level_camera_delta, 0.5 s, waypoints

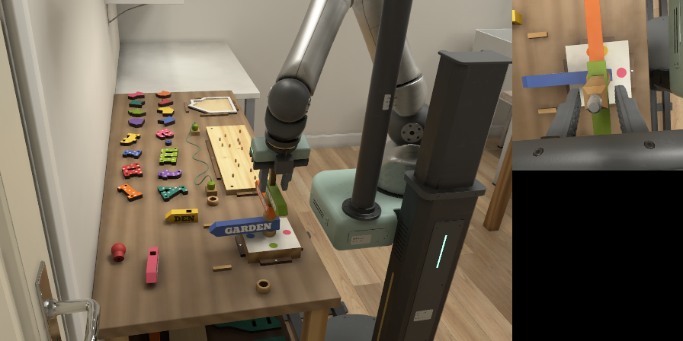R 59 507 877, -6 95 29, 98 -1 22, 36. Base. Camera 679, 2 48 88, 100 -4 0

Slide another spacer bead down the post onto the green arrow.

R463398468501498500511 B500500500
